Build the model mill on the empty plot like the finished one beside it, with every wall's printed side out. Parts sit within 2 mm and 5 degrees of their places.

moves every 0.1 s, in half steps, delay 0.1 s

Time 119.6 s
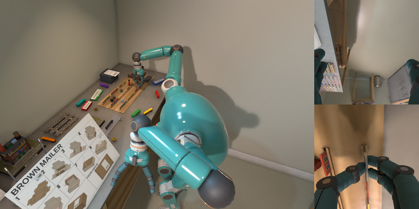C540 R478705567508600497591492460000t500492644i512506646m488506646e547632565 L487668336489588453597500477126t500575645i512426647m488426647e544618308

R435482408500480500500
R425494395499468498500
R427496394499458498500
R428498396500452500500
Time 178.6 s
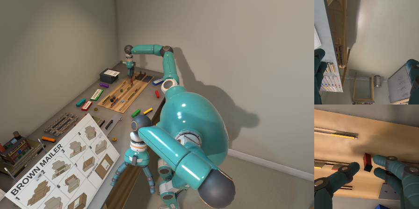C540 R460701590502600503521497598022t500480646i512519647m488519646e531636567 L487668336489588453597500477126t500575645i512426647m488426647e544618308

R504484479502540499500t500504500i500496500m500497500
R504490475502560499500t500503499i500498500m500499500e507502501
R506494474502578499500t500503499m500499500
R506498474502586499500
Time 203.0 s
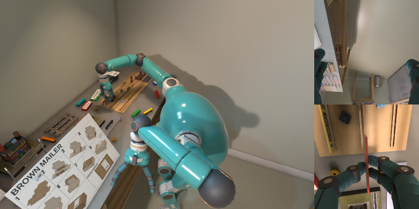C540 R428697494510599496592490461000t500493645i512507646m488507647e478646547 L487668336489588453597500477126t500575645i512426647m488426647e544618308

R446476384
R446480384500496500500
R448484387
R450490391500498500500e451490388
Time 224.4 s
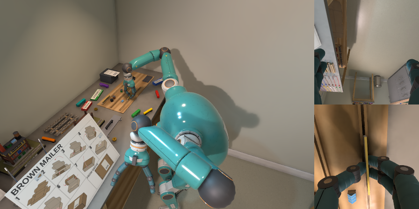C540 R465714534508600497591491460000t500493645i512507646m488507646e526639568 L487668336489588453597500477126t500575645i512426647m488426647e544618308

hold
R500482500
R499464498500498500500
R491448489
R480442477500494500500
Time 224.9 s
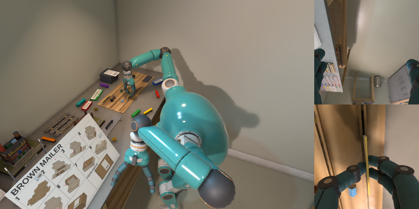C540 R464707533508600497592492461000t500493645i512507646m488507646e526639568 L487668336489588453597500477126t500575645i512426647m488426647e544618308

R466452460499484498500
R453468446499472498500
R447478438500456500500
R446480436500440500500e410510475
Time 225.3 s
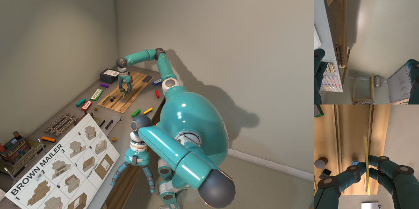C540 R455698522509600498598491481000t500493645i512507646m488507646e512642566 L486668336489588453597500477126t500575645i512426647m488426647e544618308

R447482438500428500500
R449482437500418500500
R449484437499410498500
R447484438500408500500
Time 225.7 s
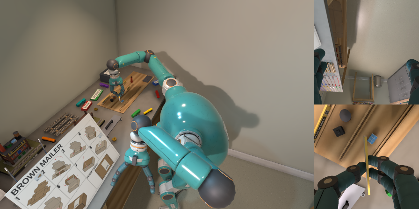C540 R444694508509600504591490541000t500493645i512507646m488507646e493644558 L487668336489588453597500477126t500575645i512426647m488426647e544618308

R449482437500408500500
R449482437502408499500e432502444
R449482437503408501500e441494444
R449482437501408502500
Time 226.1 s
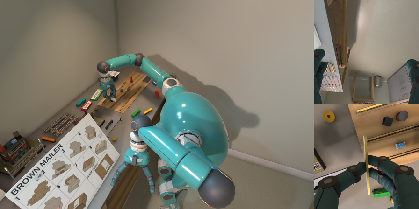C540 R432691494505599510544489589000t500493645i512507646m488507646e477644546 L487668336489588453597500477126t500575645i512426647m488426647e544618308

R449482437500408500500
R449486437500408500500e461486444
R449486437500408500500e466482443
R447486438501406502500e466494443
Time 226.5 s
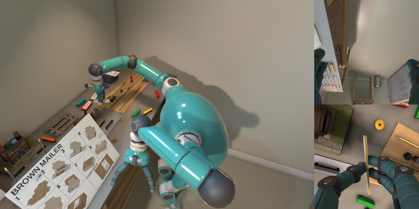C540 R421687481497599511477489597000t500493645i512507646m488507646e468642533 L487668336489588453597500477126t500575645i512426647m488426647e544618308

R447490438501408502500e468500442
R448492440498412501500
R449494437498420501500t500525484i500478488
R449494437501432502500
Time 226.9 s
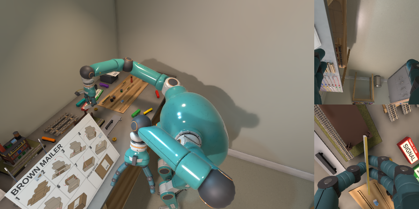C540 R409685467491599506423489563000t500493645i512507646m488507646e461643520 L487668336489588453597500477126t500575645i512426647m488426647e544618308

R449496437501446502500
R449502442500460500500
R461514455498478501500
R474522471499490503500
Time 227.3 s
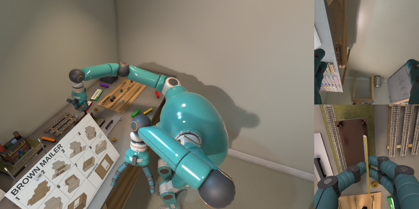C540 R399686454490599503408489537000t500493645i512507646m488507646e457644505 L486668335489588453597500477126t500575645i512426647m488426647e544618308

R489516488
hold
R500500500500500500500
hold
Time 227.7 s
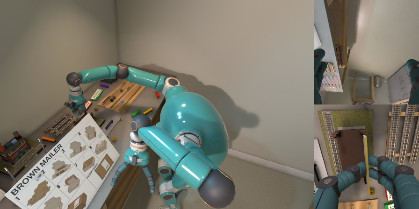C540 R398688453489599503407488535000t500493645i512507646m488507646e456645503 L487668336489588453597500477126t500575645i512426647m488426647e544618308

hold
R500506500
R501514502
R501518502
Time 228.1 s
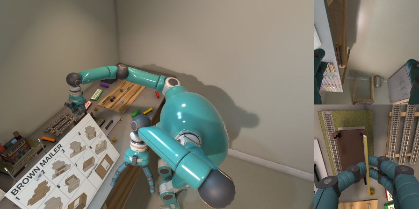C540 R398689453489599503407489535000t500493645i512507646m488507646e456646504 L487668336489588453597500477126t500575645i512426647m488426647e544618308

R500514500
hold
R500502500
hold
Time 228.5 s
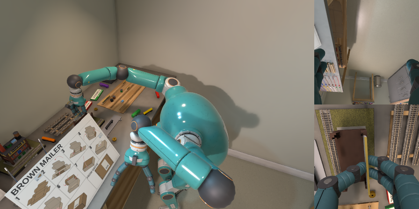C540 R398691453489599503407489535000t500493645i512507646m488507646e456647504 L487668336489588453597500477126t500575645i512426647m488426647e544618308

hold
R500506500
R500514500
R500522500
R500526500t500520489i500483491m500484492
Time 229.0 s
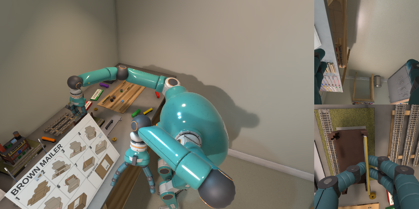C540 R398694453489599503407489535000t500493645i512507646m488507646e456648505 L487668336489588453597500477126t500575645i512426647m488426647e544618308

R500518500t500507497i500494498m500494498
R500508500t500499500i500501500m500501500
Rt500498500i500502500m500502500
Rt500497500i500503500m500503500
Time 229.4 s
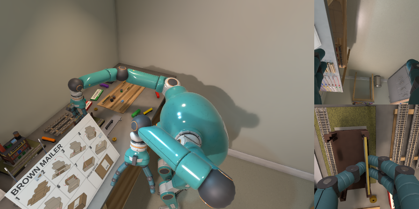C540 R398696453489599503407488535001t500491645i512509647m488509647e456649505 L487668336489588453597500477126t500575645i512426647m488426647e544618308

Rt500496500i500504500m500504500
Rt500493500i500506500m500506500
Rt500495500m500504500
Ri500503500m500503500
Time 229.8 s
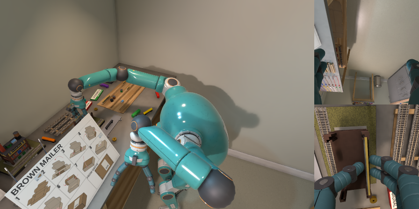C540 R398697453489599503407489535012t500485645i512514647m488514647e456649505 L487668336489588453597500477126t500575645i512426647m488426647e544618308

R500488500
R500472500
R508460518500502500500
R519458547500508500500
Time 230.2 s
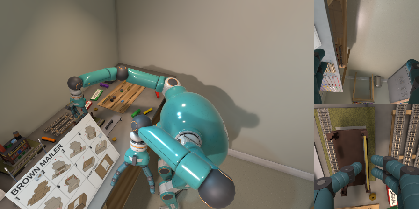C540 R398692454489599503407489536013t500484645i512515647m488515647e456647506 L486668335489588453597500477126t500575645i512426647m488426647e544618308

R528470578499520498500
R537486598499534498500
R543500609500552500500
R544508611500568500500
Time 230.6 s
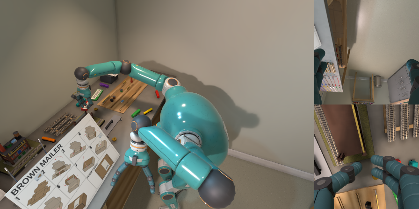C540 R406688474490599505419489558014t500484645i512515647m488515647e463645524 L486668336489588453597500477126t500575645i512426647m488426647e544618308

R542512612499580498500e545498580
R541514610499590498500e551494575
R541516610499596498500
R542518612499598498500
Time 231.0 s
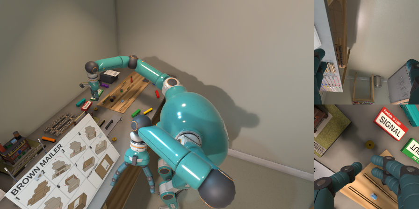C540 R415691499496599509472490595014t500484645i512515647m488515647e474645542 L487668336489588453597500477126t500575645i512426647m488426647e543618308

R541514610499598498500
R543516609499596498500
R541516610500596500500
R542516612500598500500
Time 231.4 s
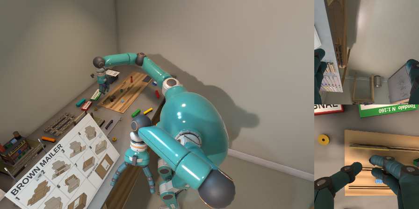C540 R424694523503600509543491590014t500484645i512515647m488515647e487645555 L486668336489588453597500477126t500575645i512426647m488426647e544618308

R541516610499596498500
R542516612500598500500
R542516612500598500500
R542516612500596500500
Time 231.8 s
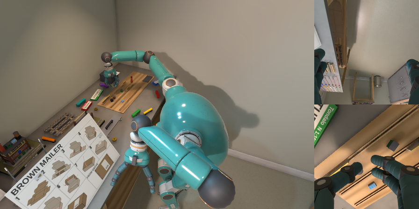C540 R433698547508600503592491537014t500484645i512515647m488515647e502645563 L487668336489588453597500477126t500575645i512426647m488426647e544618308

R542516612501590502500
R541514610501580502500
R539516602500566500500
R536518592500552500500
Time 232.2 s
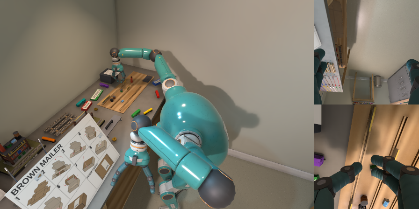C540 R442701571508600497597491477014t500484645i512515647m488515647e512644567 L487668336489588453597500477126t500575645i512426647m488426647e544618308

R530522573501536502500
R521526550501518502500
R510520526502508499500
R503508510
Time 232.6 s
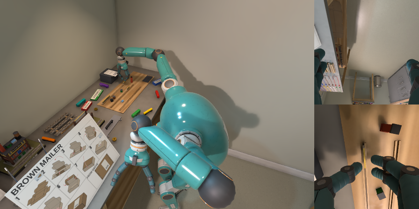C540 R447706583507600496591492460014t500484645i512515647m488515647e516644568 L487668336489588453597500477126t500575645i512426647m488426647e544618308

hold
R500500500
hold
R499508498
R498520497500498500500
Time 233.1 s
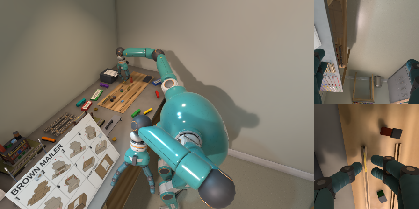C540 R447707583508600496591492460014t500484645i512515647m488515647e516644568 L487668336489588453597500477126t500575645i512426647m488426647e544618308

R496530497
R497534499
R500526500
R500512500
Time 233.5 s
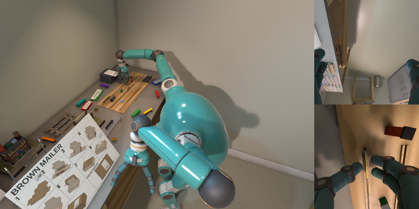C540 R446713583508600496591491460014t500484645i512515647m488515647e515645568 L487668336489588453597500477126t500575645i512426647m488426647e544618308

R500502500
Ri500499500m500499500
Rt500505500i500495500m500495500
hold
Ri500494500m500495500
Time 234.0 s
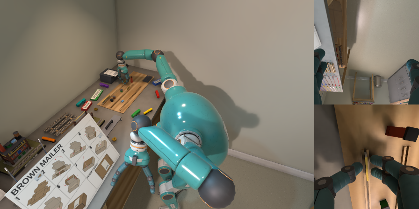C540 R447714583508600496591492460007t500487645i512512647m488512647e515645568 L487668336489588453597500477126t500575645i512426647m488426647e544618308

Rt500505500i500494500m500495500
Rt500505500i500494500m500495500
Rm500495500
Rt500506497i500494497m500495497
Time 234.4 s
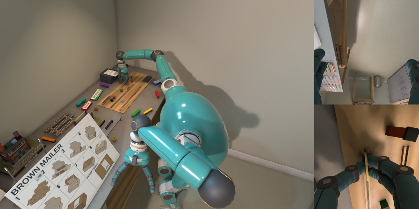C540 R447714583508600496591492460000t500491646i512507648m488508647e515645568 L487668336489588453597500477126t500575645i512426647m488426647e544618308

Rt500516491i500487493m500487493
Rt500525484i500480488m500481489
Rt500526483i500479488m500480489
Rt500525484i500479488m500480489
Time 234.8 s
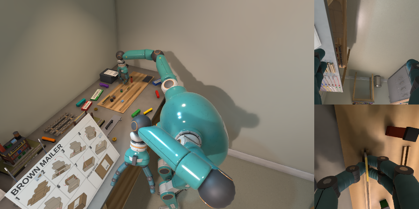C540 R447714583508600496591492460000t500493644i512506646m488507646e515645568 L487668336489588453597500477126t500575645i512426647m488426647e544618308

R500490500
R500474500
R497454490
R492442474500498500500
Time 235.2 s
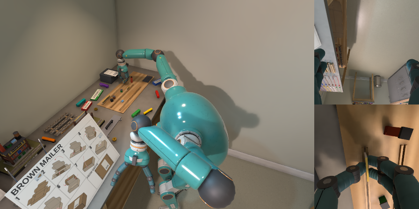C540 R446708582507600496591492460000t500493644i512506646m488507646e515644568 L487668336489588453597500477126t500575645i512426647m488426647e544618308

R480446445500492500500
R467462408500484500500
R460474385499472498500e464498488
R460480380499462498500
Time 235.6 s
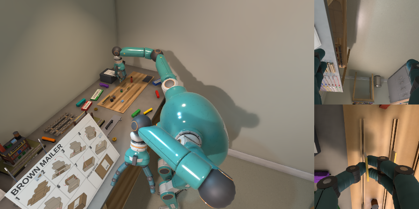C540 R440699564508600498596492472000t500493644i512506646m488507646e511643566 L487668336489588453597500477126t500575645i512426647m488426647e544618308

R457482379500454500500
R459484378500448500500
R460482380500446500500
R459482378498444501500e426500462
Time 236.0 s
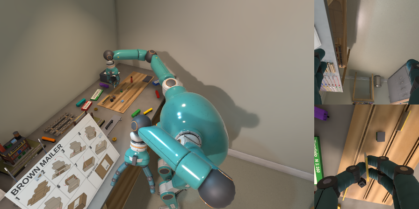C540 R432695538508600501599492509000t500493644i512506646m488507646e498644561 L487668336489588453597500477126t500575645i512426647m488426647e544618308

R457484379497444499500e426498454
R459482378499442498500
R459482378500444500500
R457482379498444501500
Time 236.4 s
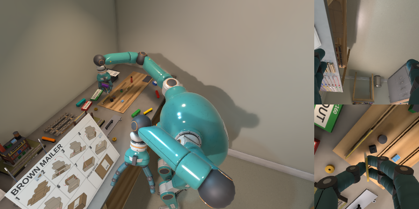C540 R423691512508600504586491550000t500493644i512506646m488507646e481644550 L487668336489588453597500477126t500575645i512426647m488426647e544619308

R457482379498444501500
R460482380500444500500
R462482384500448500500e443490411
R462484384498450501500e451478404
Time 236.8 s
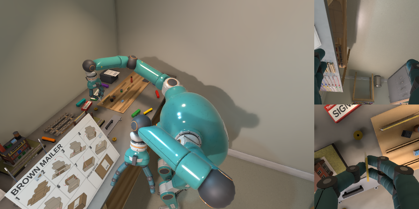C540 R414687485505600507558491581000t500493644i512506646m488507646e466643531 L487668336489587453597500477126t500575645i512426647m488426647e544618308

R464486396499460503500e462474409
R470492409499468503500e470486418
R477504435500480500500e479502438
R485516458500490500500e487506461
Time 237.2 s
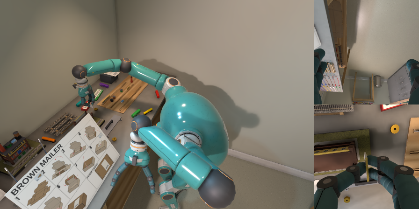C540 R408686466503600508537492593000t500493644i512506646m488507646e459641513 L487668335489588453597500477126t500575645i512426647m488426647e544618308

R493516479
hold
R499502498498500501500
hold
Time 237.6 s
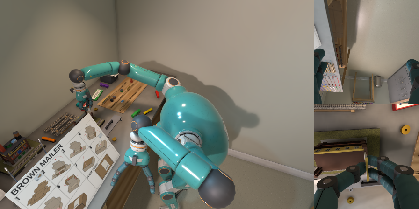C540 R407688463503600507535492593000t500493644i512506646m488507646e458641510 L487668336489588453597500477126t500575645i512426647m488426647e544618308

hold
R501504502
R500512500
R500516500502502499500
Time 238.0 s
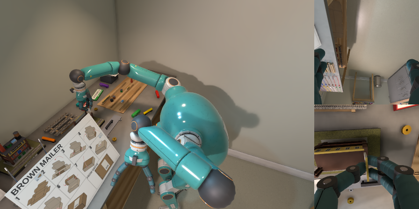C540 R407689463503600507535493593000t500493644i512506646m488507646e458642511 L487668336489588453597500477126t500575645i512426647m488426647e544618308

R500516500
R500510500
hold
hold
